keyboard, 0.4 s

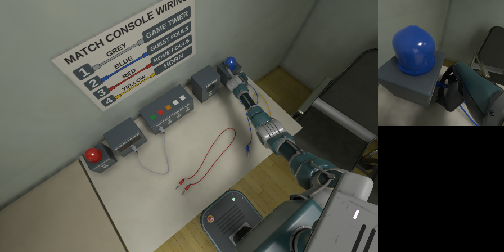R 234 1009 704, -23 91 35, 83 -1 56, 5, tips 15 33 105, 18 62 108, 7 45 63, -10 43 56, -22 41 51. Base. Camera 1042, -4 92 38, 100 4 0

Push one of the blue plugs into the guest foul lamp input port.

> d7 r27 s17 q2 z7 thumb 1 -5 1 index -1 6 1 middle 0 -1 7 ring 0 -2 6 little 0 -2 4 B 0 0 -0.1
